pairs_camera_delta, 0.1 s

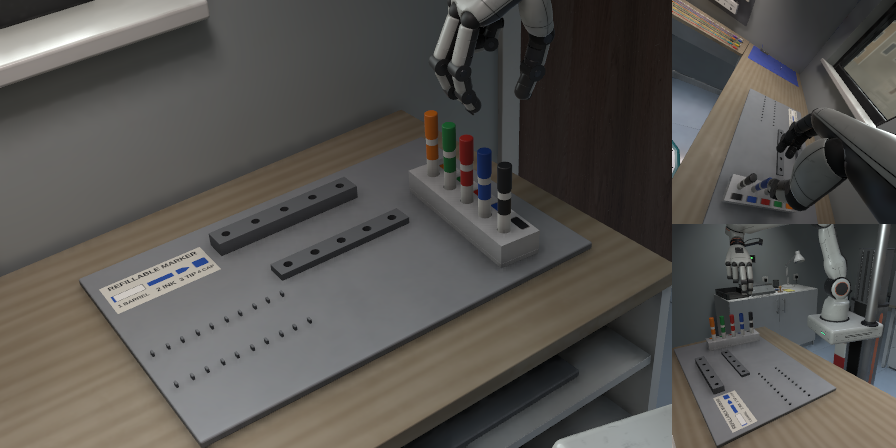R 205 -170 1272, 7 82 57, -97 18 -15, 50, tips 21 31 176, 34 102 178, 9 102 178, -14 58 94, -31 57 83. Base. Camera 858, -9 -82 -56

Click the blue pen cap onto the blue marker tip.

position x=+7 y=+0 z=-18 rotation rx=-0.6 ry=+0.1 rz=+0.0 grip=+6 thumb thumb_x=+0 thumb_y=-3 thumb_z=+0 index index_x=+0 index_y=+2 index_z=+0 middle middle_x=+0 middle_y=+3 middle_z=+0 ring ring_x=+0 ring_y=+0 ring_z=+0 little little_x=+0 little_y=-1 little_z=+1 | base forward=+0 left=+0 turn_left=+0.0
